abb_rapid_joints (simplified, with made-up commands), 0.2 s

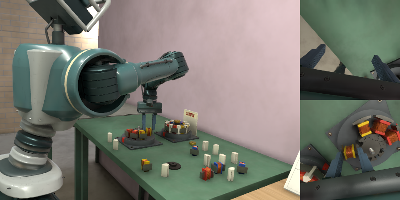R joints 101 -2 -114 71 -71 72 7, 482 53 892, 0 -1 -100, -87 50 0, 35. L joints 116 72 -117 107 -83 85 -113, 417 369 951, 0 -1 -100, 56 -83 1, 110. Torso joints 365. Base. Camera -286 -784 1206, 67 73 -16, 74 -67 5
T_ROB_R: MoveAbsJ [101.1,-1.8,-114.4,71.1,-70.6,71.6,7.0], v10, fine, tool0;
T_ROB_R: g_MoveTo 35.2;
T_ROB_L: MoveAbsJ [115.6,72.0,-116.8,107.4,-83.1,85.2,-113.0], v10, fine, tool0;
T_ROB_L: g_MoveTo 110.0;
Set_torso [365.1];
Set_base [0.0,0.0,0.0];

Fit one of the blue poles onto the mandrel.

T_ROB_R: MoveAbsJ [102.5,-1.0,-113.5,71.8,-69.9,72.8,6.8], v80, fine, tool0;
Set_base [-0.2,-0.2,0.0];
